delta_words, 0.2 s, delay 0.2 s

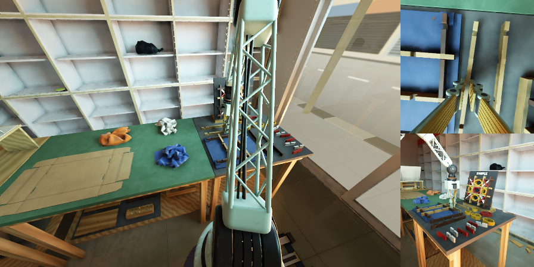R 198 619 850, 0 100 0, -19 0 98, 11. Base. Camera 651, 0 61 79, 100 0 0

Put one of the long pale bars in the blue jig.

R up 5 close 11 B500500500
